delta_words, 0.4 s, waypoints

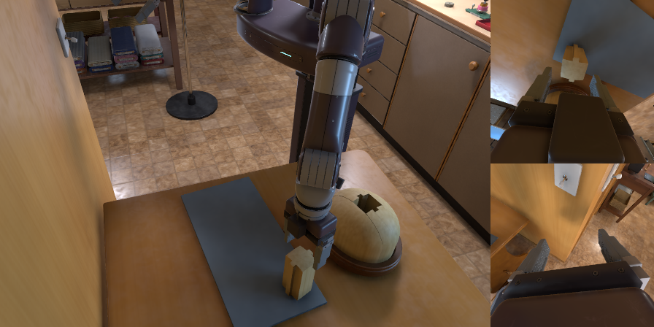R -362 408 1202, -63 55 -55, -77 -32 56, 94. L 130 654 487, 0 100 -1, -60 1 80, 76. Base. Camera 816, 0 65 76, 100 -1 0

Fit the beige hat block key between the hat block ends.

R right 0 L left 4 down 33 tipaway 1 B500500500
